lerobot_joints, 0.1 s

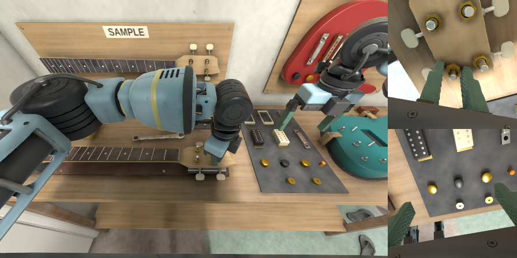R joints 131 58 -88 107 -80 100 50, 479 -309 1016, 0 0 -100, -1 -100 0, 110. L joints 122 2 -91 93 93 -89 -33, 428 -72 926, 0 0 -100, 84 -55 0, 24. Torso joints 389. Base. Camera 201 1 1293, 69 0 -72, 1 -100 0
{"right_j1.pos": 131.0, "right_j2.pos": 58.4, "right_j3.pos": -88.3, "right_j4.pos": 107.1, "right_j5.pos": -79.8, "right_j6.pos": 100.1, "right_j7.pos": 50.0, "right_grip.pos": 100, "left_j1.pos": 121.7, "left_j2.pos": 2.3, "left_j3.pos": -91.3, "left_j4.pos": 93.1, "left_j5.pos": 93.1, "left_j6.pos": -88.6, "left_j7.pos": -32.6, "left_grip.pos": 22, "t1.pos": 389.5, "forward.pos": 0.0, "left.pos": 0.0, "turn_left.pos": 0.0}

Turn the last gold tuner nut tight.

{"right_j1.pos": 130.1, "right_j2.pos": 58.4, "right_j3.pos": -88.7, "right_j4.pos": 107.2, "right_j5.pos": -80.2, "right_j6.pos": 99.4, "right_j7.pos": 49.9, "right_grip.pos": 99, "left_j1.pos": 121.3, "left_j2.pos": 2.2, "left_j3.pos": -92.4, "left_j4.pos": 92.8, "left_j5.pos": 93.2, "left_j6.pos": -87.7, "left_j7.pos": -4.3, "left_grip.pos": 22, "t1.pos": 394.8, "forward.pos": 0.1, "left.pos": 0.2, "turn_left.pos": 0.0}
